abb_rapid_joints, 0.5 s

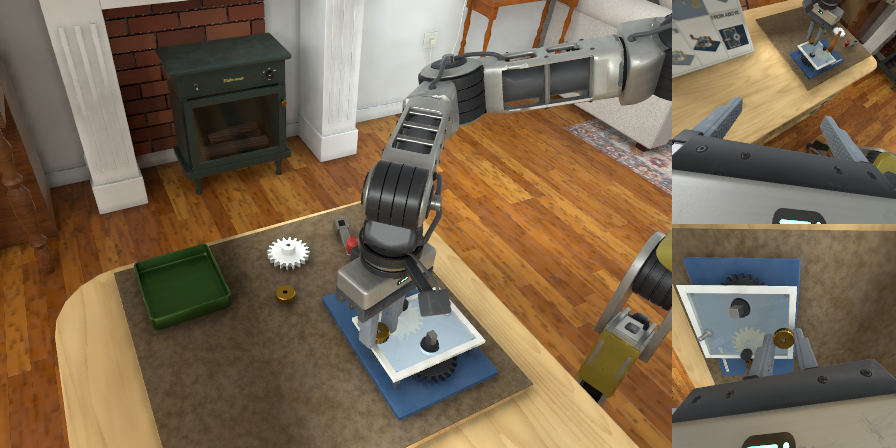R joints 65 51 -64 84 -106 95 -58, 498 -318 69, 0 0 -100, 100 -6 0, 27. L joints 48 42 -26 142 -105 89 17, 354 78 256, 41 -62 -67, -85 -52 -4, 110. Torso joints 462. Base. Camera 854 -58 601, -55 -53 -64, -72 69 4
T_ROB_R: MoveAbsJ [65.2,50.5,-63.5,84.1,-106.1,95.1,-57.6], vmax, fine, tool0;
T_ROB_R: g_MoveTo 26.8;
T_ROB_L: MoveAbsJ [48.0,41.9,-26.0,142.3,-105.2,88.7,17.2], vmax, fine, tool0;
T_ROB_L: g_MoveTo 110.0;
Set_torso [462.2];
Set_base [0.0,0.0,0.0];

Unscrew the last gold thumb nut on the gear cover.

T_ROB_R: MoveAbsJ [67.7,51.2,-67.5,84.3,-104.3,93.3,-116.6], vmax, fine, tool0;
T_ROB_R: g_MoveTo 0.0;
T_ROB_L: MoveAbsJ [48.0,42.0,-25.9,142.3,-105.2,88.7,17.2], vmax, fine, tool0;
Set_base [-0.2,0.0,0.0];
